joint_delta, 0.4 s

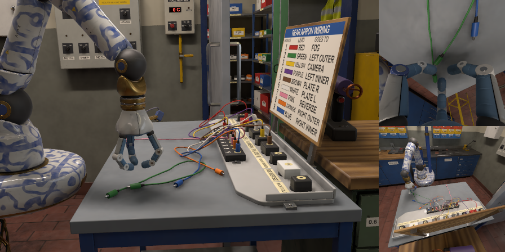R joints -2 16 -25 122 10 44 40, 406 -127 909, 0 0 -100, 35 -94 -1, 24, tips 0 -20 132, 17 10 132, -17 10 133. Torso joints 493. Base. Camera 512 -970 1203, 3 97 -22, 100 -4 -3

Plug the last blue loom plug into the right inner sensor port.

R496588512492565433458501t500500500i501500500m500500499 B500500500
